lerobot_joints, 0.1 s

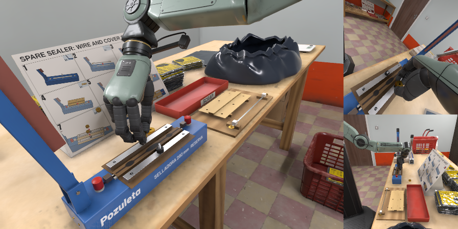R joints -75 41 45 37 -93 -101, 116 602 100, -1 1 -100, -100 7 1, 15, tips 20 38 149, 31 73 150, 8 73 149, -13 52 68. Torso joints 758. Base. Camera -239 406 352, 83 28 -48, 27 -96 -9
{"j1.pos": -75.3, "j2.pos": 40.8, "j3.pos": 45.1, "j4.pos": 36.7, "j5.pos": -92.8, "j6.pos": -101.0, "grip.pos": 13, "thumb_x.pos": 20.4, "thumb_y.pos": 38.3, "thumb_z.pos": 148.5, "index_x.pos": 31.0, "index_y.pos": 72.5, "index_z.pos": 149.8, "middle_x.pos": 8.3, "middle_y.pos": 72.6, "middle_z.pos": 149.3, "ring_x.pos": -13.4, "ring_y.pos": 52.1, "ring_z.pos": 67.7, "t1.pos": 758.2, "forward.pos": 0.0, "left.pos": 0.0, "turn_left.pos": 0.0}

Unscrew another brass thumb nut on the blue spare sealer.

{"j1.pos": -75.4, "j2.pos": 40.5, "j3.pos": 45.8, "j4.pos": 36.6, "j5.pos": -92.5, "j6.pos": -99.3, "grip.pos": 1, "thumb_x.pos": 20.4, "thumb_y.pos": 41.3, "thumb_z.pos": 147.5, "index_x.pos": 31.0, "index_y.pos": 71.5, "index_z.pos": 148.8, "middle_x.pos": 8.3, "middle_y.pos": 71.6, "middle_z.pos": 148.4, "ring_x.pos": -13.4, "ring_y.pos": 52.2, "ring_z.pos": 67.7, "t1.pos": 758.2, "forward.pos": 0.1, "left.pos": 0.0, "turn_left.pos": 0.0}
